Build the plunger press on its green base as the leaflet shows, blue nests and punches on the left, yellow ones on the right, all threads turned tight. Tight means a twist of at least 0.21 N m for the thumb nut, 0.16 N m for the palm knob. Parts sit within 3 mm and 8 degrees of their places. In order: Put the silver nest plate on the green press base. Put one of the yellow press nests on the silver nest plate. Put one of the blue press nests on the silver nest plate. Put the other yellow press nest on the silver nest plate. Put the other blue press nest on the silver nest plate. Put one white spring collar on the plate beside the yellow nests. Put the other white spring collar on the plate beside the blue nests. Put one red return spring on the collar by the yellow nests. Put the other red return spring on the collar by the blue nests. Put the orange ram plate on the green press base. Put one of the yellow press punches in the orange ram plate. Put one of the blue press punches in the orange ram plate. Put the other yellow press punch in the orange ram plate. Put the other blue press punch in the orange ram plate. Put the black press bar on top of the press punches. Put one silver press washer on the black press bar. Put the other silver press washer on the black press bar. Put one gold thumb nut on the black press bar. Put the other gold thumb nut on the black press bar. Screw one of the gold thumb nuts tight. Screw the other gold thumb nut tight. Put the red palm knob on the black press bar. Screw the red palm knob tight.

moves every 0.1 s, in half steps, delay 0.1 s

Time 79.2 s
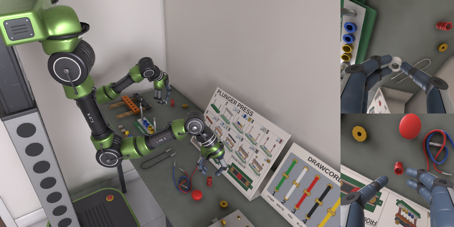C534 R537704444500600500407500536032t500475645i512524647m488524646e439678450 L489691560512599500565492575013t500514644i512483646m488485646e392676545

L380444463500538502500t500487495i500514495m500511496
L393458467500534502500t500488495m500510496
L410476475498530500500
L441490485498520502500i500513495
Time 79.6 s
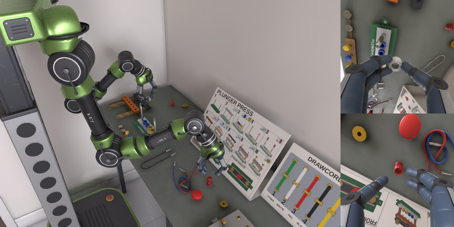C534 R537704444500600500407500536032t500475645i512524647m488524646e439678450 L467680553511599498581492558013t500514644i512483645m488485646e377679545

L469498492
hold
Lm500509496
Lt500489496
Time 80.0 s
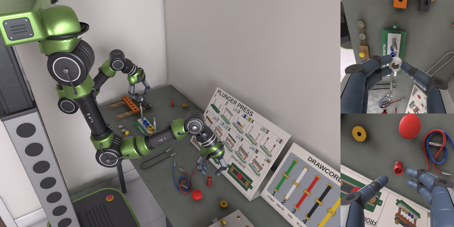C534 R537704445500600500407500536032t500475645i512524647m488524646e439678450 L459679551511599496586493550013t500514644i512483645m488485646e371679545

L498498500
L496502502500500502500t500488495m500510496
L495512507499500508500
L494524513498500514500
